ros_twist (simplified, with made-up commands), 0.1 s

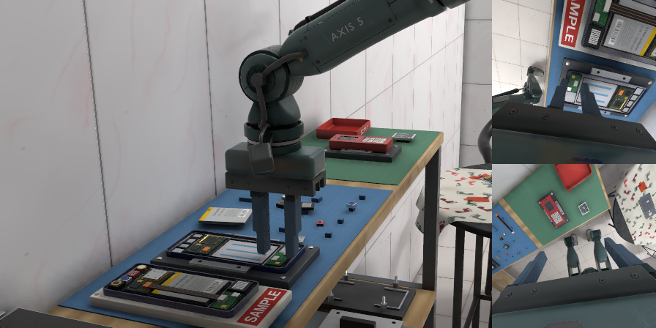R 415 30 282, 0 0 -100, 0 -100 0, 110. L 269 612 39, 0 1 -100, 96 29 0, 26. Camera -260 1240 382, 65 -71 -28, -75 -66 -4

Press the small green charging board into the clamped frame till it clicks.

right_twist: {linear: {x: 0.000, y: 0.000, z: 0.000}, angular: {x: 0.00, y: 0.00, z: 0.00}}
right_gripper: {position: 0.110}
left_twist: {linear: {x: -0.003, y: 0.005, z: 0.005}, angular: {x: 0.00, y: 0.00, z: 0.00}}
left_gripper: {position: 0.026}
